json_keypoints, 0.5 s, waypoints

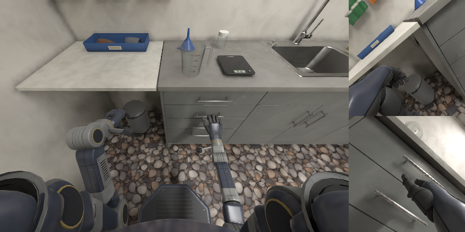R 538 -220 43, 86 0 -50, 50 0 86, 0, tips 64 96 80, 24 80 105, 5 84 111, -13 78 106, -29 68 98. L 428 239 191, 26 0 -97, -97 0 -26, 70, tips 15 -4 124, 21 -89 125, 4 -89 125, -12 -90 122, -27 -88 109. Base. Head 0 52. Camera 107 0 664, 62 0 -79, 0 -100 0
{"right": {"points": [434.2, -220.0, 103.2, 532.8, -220.4, 34.2, 542.9, -220.3, 51.4], "thumb": [64.2, 95.8, 79.6], "index": [23.6, 80.1, 105.3], "middle": [4.7, 84.4, 111.3], "ring": [-13.1, 78.3, 105.6], "little": [-29.2, 68.0, 98.0]}, "left": {"points": [396.7, 239.0, 307.1, 383.9, 238.8, 179.5, 471.2, 239.1, 202.7], "thumb": [15.1, -3.9, 124.2], "index": [21.3, -89.1, 125.4], "middle": [3.7, -89.4, 125.2], "ring": [-12.4, -89.8, 121.6], "little": [-26.9, -88.3, 109.4]}, "base": [0.0, 0.0, 0.000], "head": [0.001, 0.906]}

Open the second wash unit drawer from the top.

{"right": {"points": [459.3, -220.9, 100.2, 558.0, -221.3, 31.2, 568.0, -221.3, 48.4], "thumb": [64.3, 95.8, 79.6], "index": [23.1, 80.6, 104.4], "middle": [4.6, 84.2, 111.3], "ring": [-13.4, 78.2, 106.2], "little": [-29.3, 73.7, 102.4]}, "left": {"points": [397.2, 239.0, 307.2, 383.9, 238.9, 179.7, 471.2, 239.2, 202.5], "thumb": [15.2, -4.0, 124.2], "index": [21.3, -89.5, 125.5], "ring": [-12.7, -89.5, 121.5], "little": [-27.6, -91.2, 108.4]}, "base": [0.2, 0.1, 0.001]}
